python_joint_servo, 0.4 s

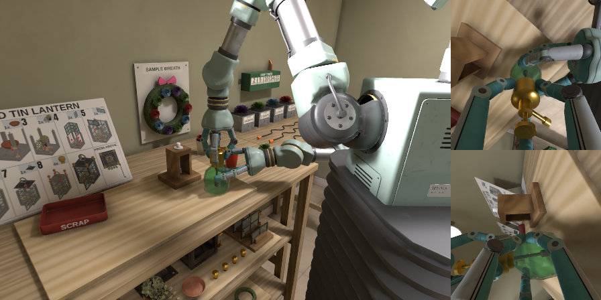R joints 57 -18 -91 78 -147 18 46, 321 438 76, -1 98 -21, -50 -19 -85, 49, tips 0 -8 147, 9 2 147, -69 39 148. L joints 151 12 135 130 23 27 -148, 286 444 130, 0 0 -100, 38 -93 0, 40, tips 0 26 147, 24 -14 147, -26 -15 147. Torso joints 349. Base. Camera -471 429 450, 93 -1 -37, 0 -100 2
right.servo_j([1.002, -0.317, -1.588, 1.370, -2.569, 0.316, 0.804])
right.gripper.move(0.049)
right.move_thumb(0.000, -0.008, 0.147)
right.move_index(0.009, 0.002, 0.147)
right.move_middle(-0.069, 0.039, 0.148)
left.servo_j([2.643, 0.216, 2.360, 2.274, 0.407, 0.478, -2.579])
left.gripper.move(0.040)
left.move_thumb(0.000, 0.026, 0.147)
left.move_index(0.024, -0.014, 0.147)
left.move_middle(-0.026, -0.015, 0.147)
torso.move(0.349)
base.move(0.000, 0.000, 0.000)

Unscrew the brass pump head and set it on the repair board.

right.gripper.move(0.034)
right.move_index(-0.004, 0.008, 0.142)
right.move_middle(-0.052, 0.030, 0.153)
left.servo_j([2.553, 0.135, 2.279, 2.271, 0.645, 0.592, -2.260])
left.gripper.move(0.023)
left.move_thumb(0.000, 0.008, 0.138)
left.move_index(0.000, -0.001, 0.135)
left.move_middle(-0.001, 0.000, 0.134)
